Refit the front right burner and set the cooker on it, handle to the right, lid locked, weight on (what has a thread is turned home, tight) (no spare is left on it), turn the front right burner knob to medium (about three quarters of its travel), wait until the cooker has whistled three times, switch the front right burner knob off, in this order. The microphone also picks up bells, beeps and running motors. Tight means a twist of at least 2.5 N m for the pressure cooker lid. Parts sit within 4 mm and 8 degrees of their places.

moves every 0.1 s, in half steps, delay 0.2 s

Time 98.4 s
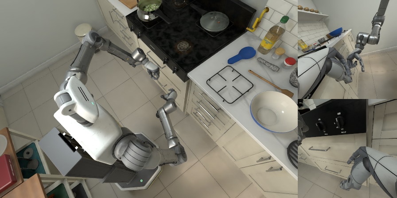C563 R497820415450570551575505566042t512511634i516591636m507547580r489544571e508776284 L478791431515593467416529546000t518457621i520443622m507452568r489454561e385696450

R501540497e502540504 L499540498t501496498i501504498m500501504r500501504e504544500
R501540497e502540504 L499540498t502489496i502510495r500501502e504544500
R499540498e502540504 L499540498t503487495i502512493m500500499r500500499e504544500
R499538498e502540504 L499538498t501494498i500506497m500500497r500499497e504544500
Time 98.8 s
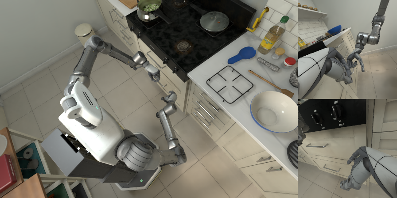C563 R497828414450570551575506566042t512511634i516591636m507547580r489544571e508785283 L478799431515593467416529546000t519456620i521444622m507453572r489455564e385705450

R499540498e500540504 L499540498t500501500i499500500e504544500
R499540498e500540504 L499538498t499503501i500498501m500499498r500499498e504544500
R499538498e502540504 L499538498i500498501m500500501r500500501e504544500
R500536500e503540503 L501536497m500500503r500501503e504542500
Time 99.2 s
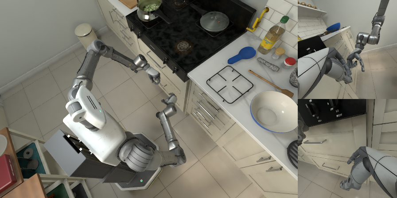C563 R497837414450570551575506566042t512511634i516591636m507547580r489544571e508794284 L478808431515593467416529546000t519457621i520443622m507452569r489454561e385714450

R500540500e502540504 L501540497t501497499i501503498m500501504e504544500
R501540497e502540504 L499540498t502490496i502509495m500500502e504544500
R499538498e501540502 L499538498t503487495i502513493m500500499r500500499e504542500
R499540498e499540503 L499540498t502492497i501508496m500500497r500499497e504544500
